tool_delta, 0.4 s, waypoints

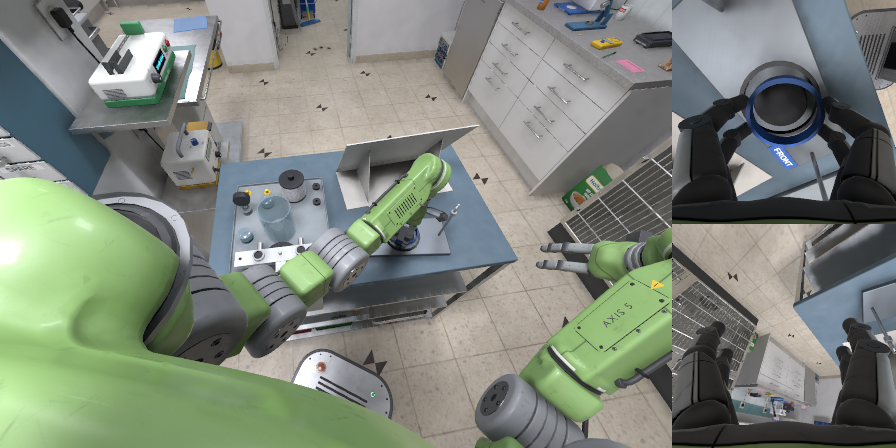R 508 487 203, 31 90 31, -89 15 44, 126, tips 18 -74 147, 18 74 147, -18 74 147, -18 -74 147. L 217 700 427, -1 100 -1, -49 -2 -87, 79, tips 19 49 147, 18 -46 146, -18 -46 146, -18 49 146. Base. Head 24 57. Camera 767, 0 84 54, 100 0 0

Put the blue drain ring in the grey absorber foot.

R501500499t500500500r500500500 L500493513502501500485t500488499i500521498m500521498r500477498
